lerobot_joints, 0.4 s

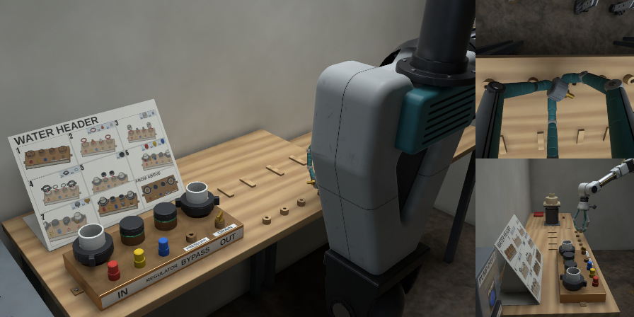R joints 63 76 -90 102 82 -60 -34, 484 -470 68, 7 12 -99, 48 87 14, 24, tips 0 -11 196, 22 7 199, -21 6 199. Torso joints 501. Base. Camera -284 510 787, 67 -58 -47, -65 -76 1
{"j1.pos": 63.1, "j2.pos": 75.5, "j3.pos": -89.5, "j4.pos": 101.6, "j5.pos": 82.0, "j6.pos": -59.8, "j7.pos": -34.4, "grip.pos": 14, "thumb_x.pos": 0.0, "thumb_y.pos": -11.1, "thumb_z.pos": 196.4, "index_x.pos": 21.6, "index_y.pos": 7.1, "index_z.pos": 199.0, "middle_x.pos": -20.7, "middle_y.pos": 6.3, "middle_z.pos": 199.2, "t1.pos": 501.3, "forward.pos": 0.0, "left.pos": 0.0, "turn_left.pos": 0.0}

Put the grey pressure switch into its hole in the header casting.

{"j1.pos": 63.8, "j2.pos": 76.2, "j3.pos": -88.7, "j4.pos": 102.5, "j5.pos": 82.6, "j6.pos": -61.3, "j7.pos": -34.4, "grip.pos": 5, "thumb_x.pos": 0.0, "thumb_y.pos": -4.9, "thumb_z.pos": 194.4, "index_x.pos": -2.3, "index_y.pos": -0.1, "index_z.pos": 191.1, "middle_x.pos": 3.4, "middle_y.pos": 0.3, "middle_z.pos": 191.2, "t1.pos": 501.3, "forward.pos": -0.1, "left.pos": -0.1, "turn_left.pos": 0.0}
